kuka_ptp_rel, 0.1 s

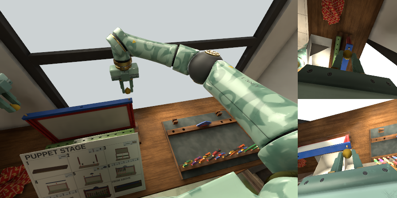R joints 90 11 -81 66 -135 119 18, 537 -61 345, 0 0 -100, -8 -100 0, 27. L joints 96 42 -92 54 128 -113 -46, 572 397 346, 0 1 -100, 100 -8 0, 27. Torso joints 486. Base. Camera 105 -28 688, 69 -22 -69, -31 -95 0

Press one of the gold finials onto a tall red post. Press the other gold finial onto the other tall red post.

R: PTP_REL {A1 -0.08, A2 0.42, A3 0.09, A4 0.35, A5 0.05, A6 -0.06, A7 -0.05}
R: GRIP(0.0)
L: PTP_REL {A1 0.13, A2 -0.11, A3 -0.10, A4 0.33, A5 0.04, A6 -0.09, A7 0.47}
L: GRIP(0.0)
